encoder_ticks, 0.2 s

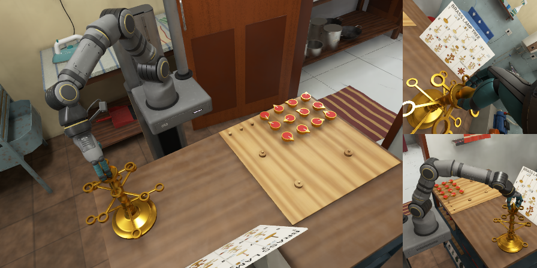R joints 47 20 5 84 28 53 -56, 473 -284 279, -2 -1 -100, 100 1 -2, 32, tips 13 17 105, 18 62 106, 4 62 105. Torso joints 592. Base. Camera 1013 -186 830, -66 24 -71, 44 89 -12
2586,2274,2103,2999,2364,2647,1409,32,13,17,105,18,62,106,4,62,105,592,0,0,2048

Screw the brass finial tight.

2654,2463,2181,2726,2389,2964,1069,21,13,23,105,18,55,106,4,57,105,592,0,0,2048
